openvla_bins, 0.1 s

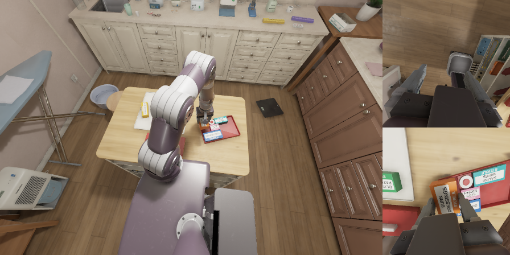R 77 -45 916, 0 47 88, 99 -14 7, 58. L -492 574 419, 0 47 88, 12 -87 47, 94. Base. Head -83 62. Camera 885, 0 -47 -88

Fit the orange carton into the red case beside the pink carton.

130 131 131 128 126 125 149 128 128 128 128 128 128 255 128 128 128 128 128
